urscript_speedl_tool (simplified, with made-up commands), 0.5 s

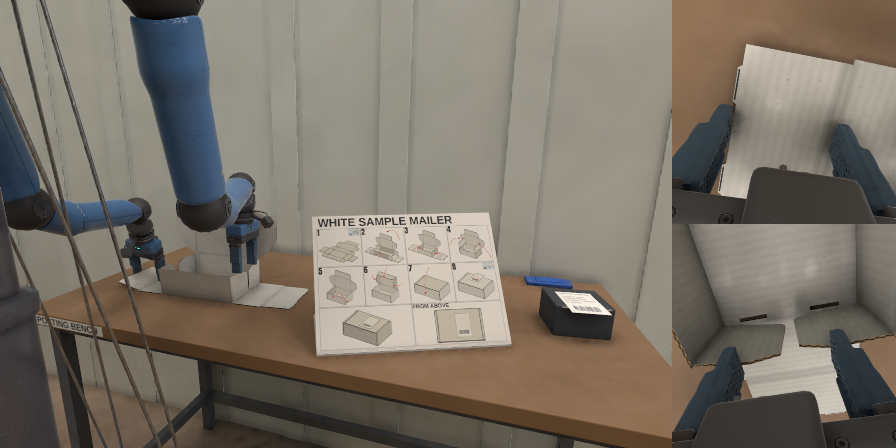R -262 356 1062, -1 100 -1, 30 1 96, 72. L -595 421 1181, -8 95 30, 95 17 -26, 81. Base. Camera 1296, 0 22 98, 100 1 0

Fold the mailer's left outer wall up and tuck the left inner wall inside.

right: speedl(in_tool([0.000, 0.000, 0.000, 0.00, 0.00, 0.00]), a=5)
right: rq_move(60)
left: speedl(in_tool([0.004, 0.001, -0.006, 0.10, 0.00, 0.00]), a=5)
left: rq_move(38)
set_base([0.000, 0.000, 0.000])
